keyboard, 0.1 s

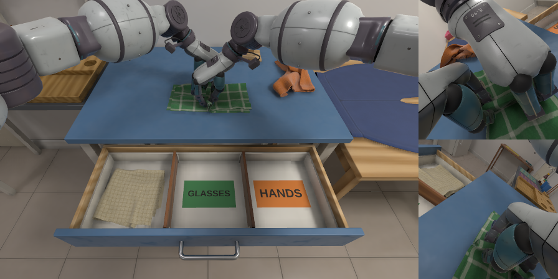R -3 463 563, 0 100 1, -100 0 -7, 0, tips 22 49 151, 30 70 154, 6 68 153. L -2 464 656, -1 100 0, -100 -1 -5, 0, tips 22 -49 151, 30 -69 153, 6 -69 153. Base. Head 0 50. Camera 598, 0 77 64, 100 0 0

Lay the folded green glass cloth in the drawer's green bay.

R> r9 w1 L> r9
